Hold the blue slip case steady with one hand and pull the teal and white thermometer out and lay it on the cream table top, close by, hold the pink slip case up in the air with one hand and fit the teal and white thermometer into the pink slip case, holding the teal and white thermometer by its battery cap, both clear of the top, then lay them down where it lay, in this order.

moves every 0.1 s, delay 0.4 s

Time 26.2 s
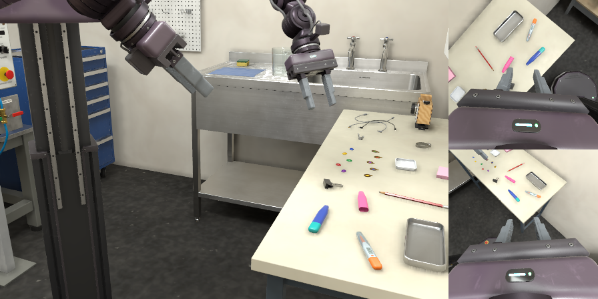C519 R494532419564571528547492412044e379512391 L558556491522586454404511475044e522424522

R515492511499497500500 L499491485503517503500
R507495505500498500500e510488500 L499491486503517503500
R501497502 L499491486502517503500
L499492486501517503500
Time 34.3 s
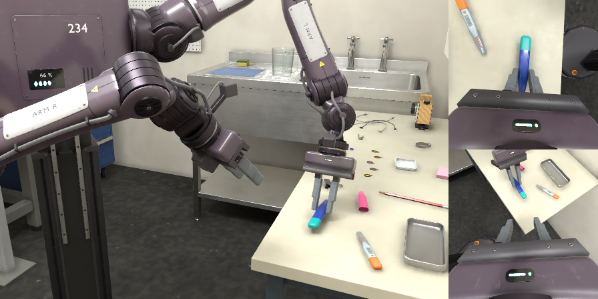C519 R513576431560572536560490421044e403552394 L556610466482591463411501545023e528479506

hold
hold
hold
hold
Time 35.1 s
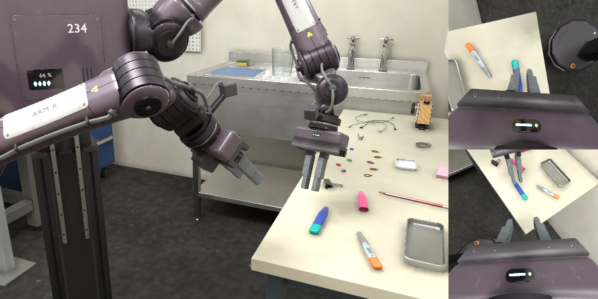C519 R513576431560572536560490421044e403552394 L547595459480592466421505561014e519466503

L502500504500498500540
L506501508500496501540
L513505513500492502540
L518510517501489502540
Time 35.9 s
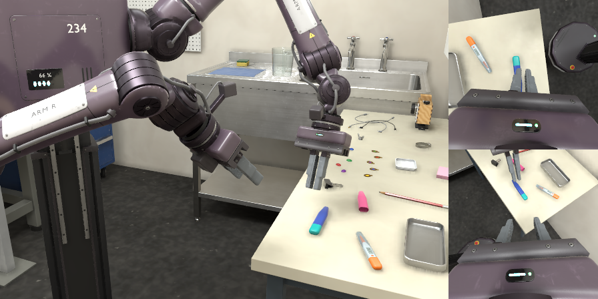C519 R513576431560572536560490421044e403552394 L550596462480591465417504556015e521468505

L502505503
hold
hold
hold
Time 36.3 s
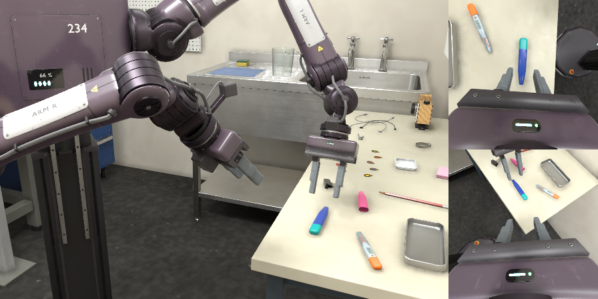C519 R513576431560572536560490421044e403552394 L558604470483591462409500542044e526476510

L498503499
L496508497
L495515494
L495519492500500499500
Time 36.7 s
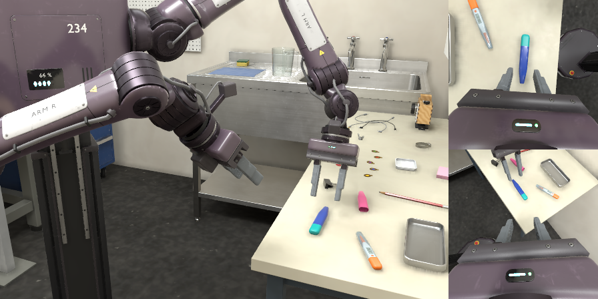C519 R513576431560572536560490421044e403552394 L559605470483591463409500541044e526477510

L495518493
L496514494
L496508496
L498504498
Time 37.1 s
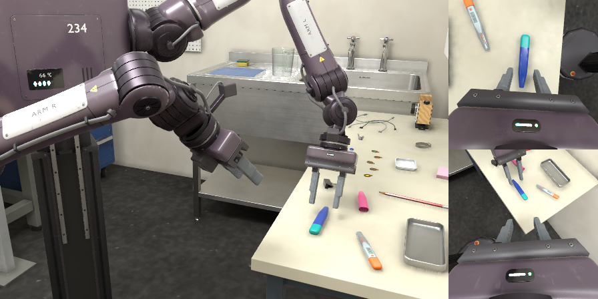C519 R513576431560572536560490421044e403552394 L558611468483591463409500541044e528480510

L498502499
L498502499499500500492
hold
hold
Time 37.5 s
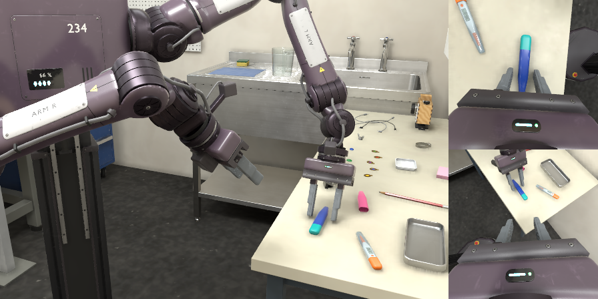C519 R513576431560572536560490421044e403552394 L557616466483591463409500541044e531485509

L498502499500500500500
L498502499500500500492
hold
L498502499500500500492
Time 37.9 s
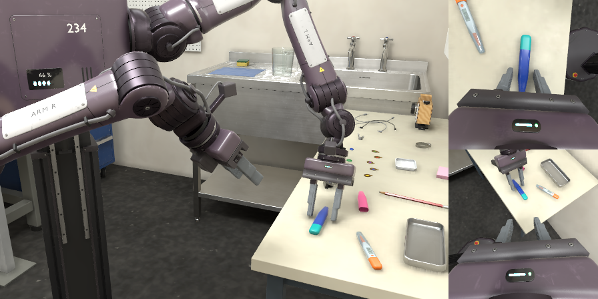C519 R513576431560572536560490421044e403552394 L557616466483591463409500541044e531485510

hold
L497502500499500500492
hold
hold
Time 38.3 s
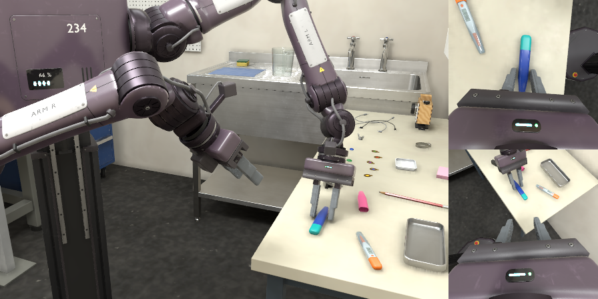C519 R513576431560572536560490421044e403552394 L557616465483591463409500541023e531485509

hold
L498499500
L497495499
L496485498500501500500
L494475498500503499500
L490468495500506498500
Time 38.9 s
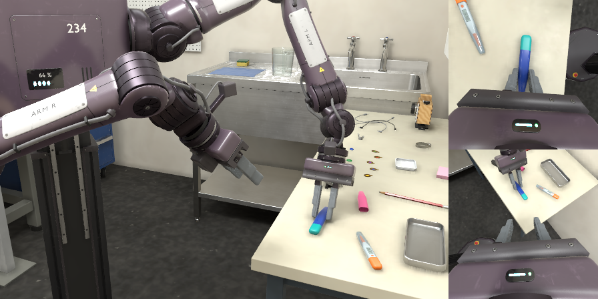C519 R513576431560572536560490421044e403552394 L557616465483591463409500541022e531485509

L485465491499509498500
L481466488499512498500
L478469485499514497500
L476477484499515496500e487485500
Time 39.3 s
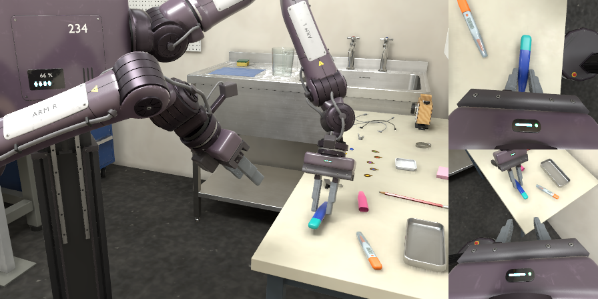C519 R513576431560572536560490421044e403552394 L555609464483591463410501544022e526477508

L475484484500515496500e493493509
L477490485500514497500e498499508
L481494488500512497500e501502504
L486497491500509498500e502503502
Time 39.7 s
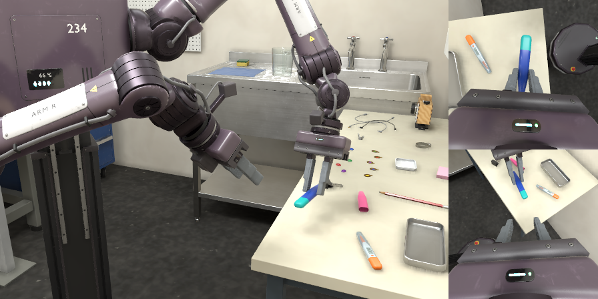C519 R513576431560572536560490421044e403552394 L548596459481592465418505558022e520467505

L491498494500506499500e503504501
L494499498
hold
L499499501
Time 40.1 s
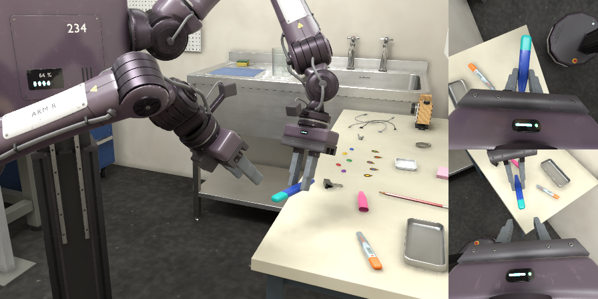C519 R513576431560572536560490421044e403552394 L539591452479593469433509573022e518465508

hold
hold
R501502502
R503505504
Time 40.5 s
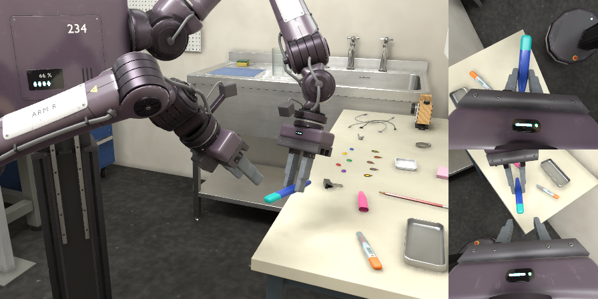C519 R513576431560572536560490421044e403552394 L537591451478593470437509577022e518466509

R507510508500499500500
R511514511500498500500
R514518513501498500500
R516520514501498500500
R515519512
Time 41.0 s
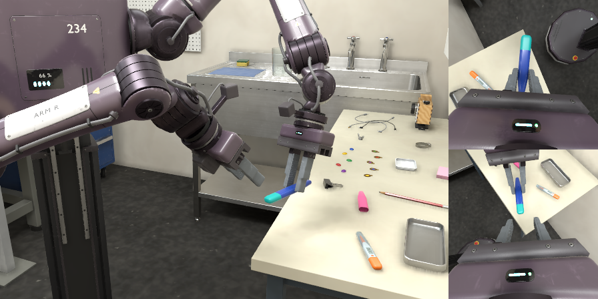C519 R514577431560572536560490421044e404552395 L537591450478593470437509577022e518466509

R512516511500499500500
R508512509
R506507506
R503504503
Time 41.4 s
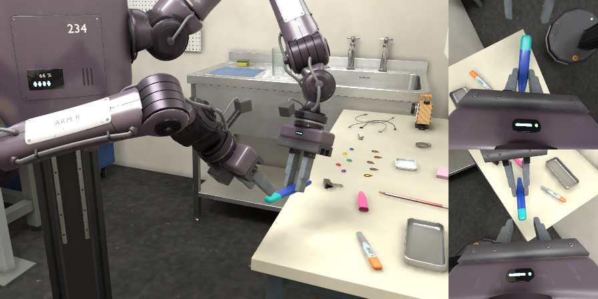C519 R520585437558572538562491422044e408553399 L537591451478593470437509577022e518466509

R501502502
hold
hold
R498499500500500500492
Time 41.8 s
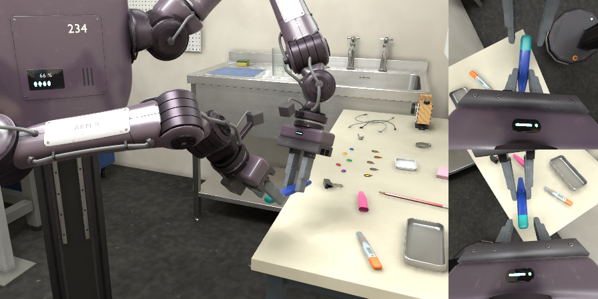C519 R525591441558572539563491423044e412553403 L537591451478593470437509577022e518466509

hold
hold
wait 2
R499499501500500500492
hold
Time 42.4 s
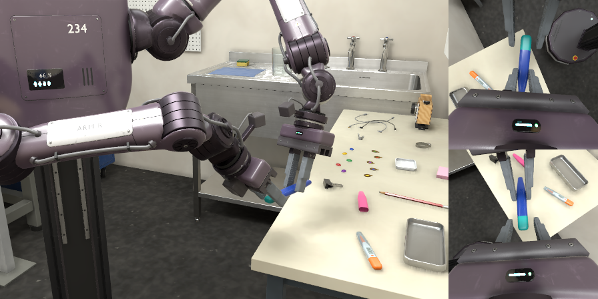C519 R526592441558572539563491423044e412553403 L537591451478593470437509577022e518466509

R499499501500500499492
R498499500
R498499500500500500492
hold
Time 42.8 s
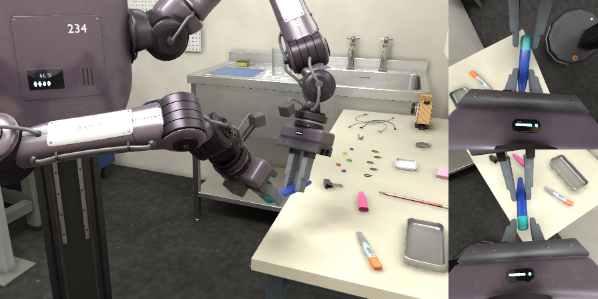C519 R526592441558572539563491423028e413553403 L537591451478593470437509577022e518466509

R499499500500500500492
hold
hold
R497499499
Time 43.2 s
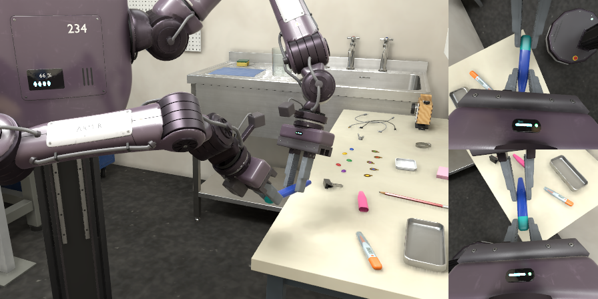C519 R526592441558572539563491423021e412553403 L537591450478593470437510577022e518466509

R495499498
R491500494
R486500490
R479500484 L500499502500500499500
R474501480e480509489 L501499502
R471502478e477510489
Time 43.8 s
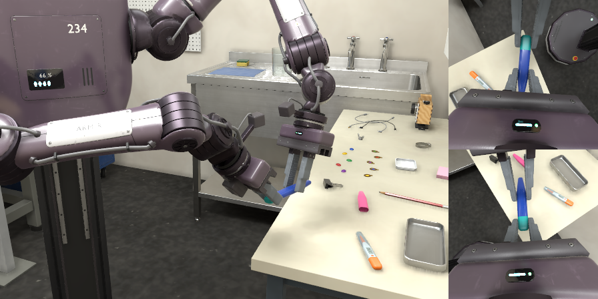C519 R525592441558572539563491423021e411553402 L537591450478593470437509577022e518466509

R470502477
R471502478
R476500483
R483500488
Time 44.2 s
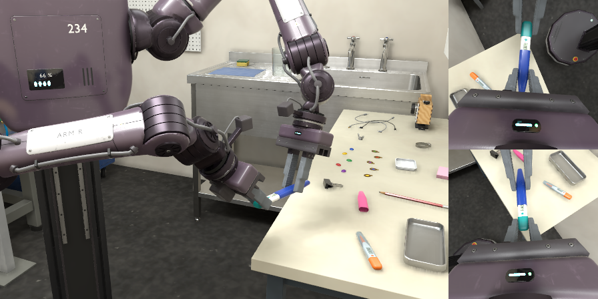C519 R518592435558571540563491423021e405556399 L536591450477592469437510577022e518466509

R489501493
R495500498
hold
hold
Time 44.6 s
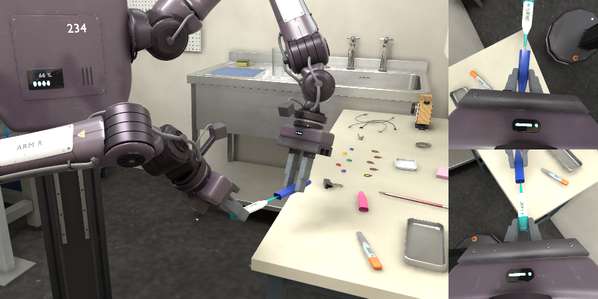C519 R506593425558572539563491423021e393559393 L537591450478593470437510577022e518466509

R498499500
R499499500 L499499501
R503499502500502500500 L502498504
R509500504501505501500 L507498507500499500500
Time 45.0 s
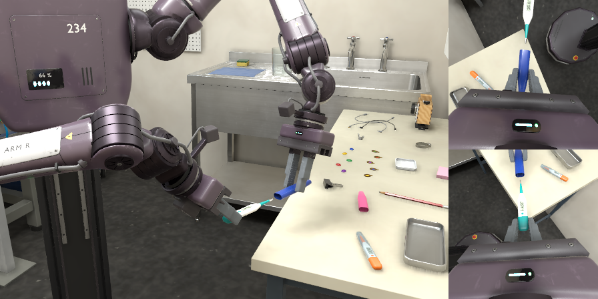C519 R505593424558572539563491423021e392559392 L537591451478593470437510577022e518466509

R517502507501509502500 L514499512500496501500
R525504510502513503500 L519500516500493502500
R530509511502516503500 L521502518500489503500
R532515511502517503500e525503522 L521506519500485504500
R529522510502515503500e522505524 L519513518500483504500
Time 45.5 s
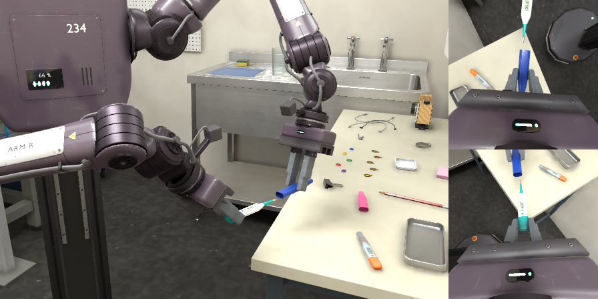C519 R507594424559572538560492421021e394559393 L539591452479593470436510576022e518466510

R523528508502513502500 L519520517501483503500
R515529505501509501500 L517528515501486503500
R508527503500505501500e508500509 L513532512501489502500
R503523501e506496502 L508531508501492501500
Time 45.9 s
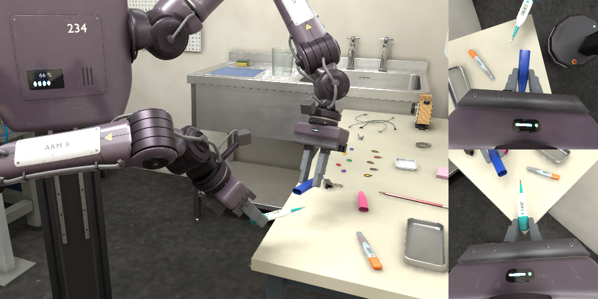C519 R520598429562574527542498409021e403559400 L548593460479592466424506565022e519469514

R499516500e503497500 L504527505500495500500
R497509500 L501521502500498500500
R498504501 L499515501
L499508500
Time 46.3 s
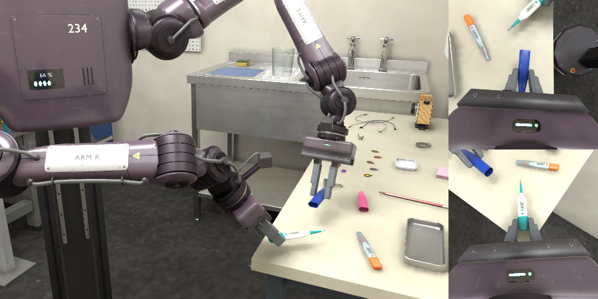C519 R528611432562576519529501404021e409561407 L556605466482591463412502547022e525479518

R499501501500500500523 L499503501500500500522
hold
L499500500
hold
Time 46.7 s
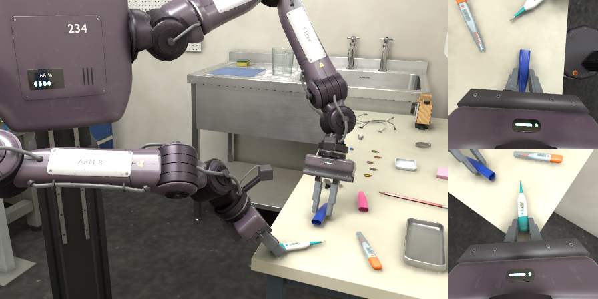C519 R528615432563576519528500404021e409560407 L557615467483591463410501543022e529488519

hold
L498500501
hold
hold
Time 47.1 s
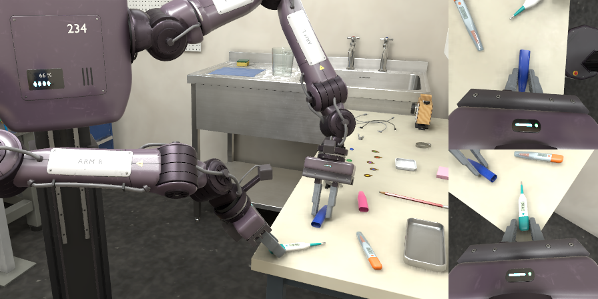C519 R528615432563576519529500404042e409561407 L557616467483591463410501543030e530489519

R497498498 L499495503
R494495497 L500490505
R488487497500500499500 L505481508500499499500
R483481497500500498500 L510475514500498499500
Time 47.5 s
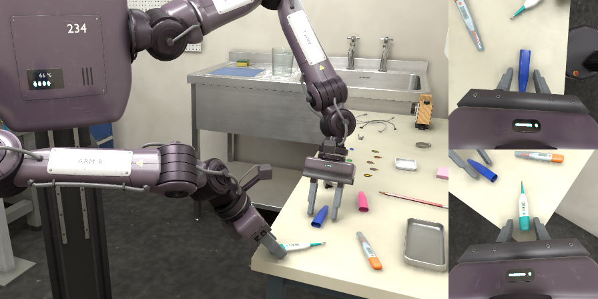C519 R528615432563576519529500404044e409561407 L557616467483591463410501543044e529489519

R481480496 L520476520500496500500
R483481497501500499500 L529481525501494500500
R489485498 L537488528501492500500
R493491499500500499500 L541492529501491500500
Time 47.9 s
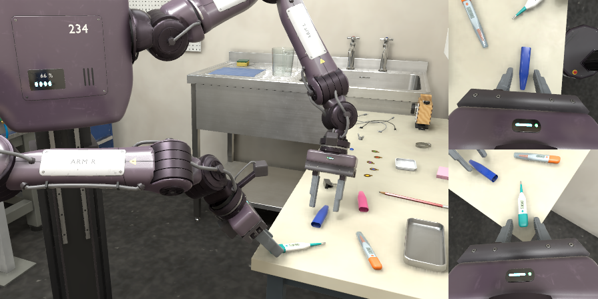C519 R525612431563575519528500404044e406561405 L559610470484591463409501542044e528485519

L540495529501492500500
R497499500 L535496526501492499500
R498499500 L525498519501494499500
L515499513500496499500
